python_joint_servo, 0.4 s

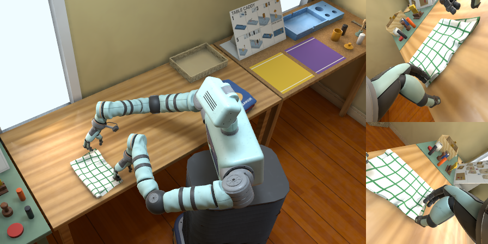R joints 52 42 -16 92 83 -106 41, 594 -241 74, -12 -6 -99, 91 39 -14, 35, tips 12 16 105, 18 63 105, 3 63 105. L joints 82 8 -66 82 88 -130 151, 480 -98 30, -16 -6 -98, -91 -37 17, 46, tips 13 -10 105, 18 -68 106, 4 -69 105. Torso joints 189. Base. Camera 500 943 1491, -17 -66 -73, -98 19 6
right.servo_j([0.900, 0.736, -0.287, 1.613, 1.457, -1.856, 0.713])
right.gripper.move(0.035)
right.move_thumb(0.012, 0.016, 0.105)
right.move_index(0.018, 0.063, 0.105)
right.move_middle(0.003, 0.063, 0.105)
left.servo_j([1.430, 0.142, -1.157, 1.440, 1.536, -2.265, 2.632])
left.gripper.move(0.046)
left.move_thumb(0.013, -0.010, 0.105)
left.move_index(0.018, -0.068, 0.106)
left.move_middle(0.004, -0.069, 0.105)
torso.move(0.189)
base.move(0.000, 0.000, 0.000)

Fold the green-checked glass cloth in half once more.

right.move_thumb(0.012, 0.015, 0.104)
left.servo_j([1.417, 0.137, -1.166, 1.437, 1.514, -2.250, 2.627])
left.gripper.move(0.045)
left.move_index(0.017, -0.068, 0.106)
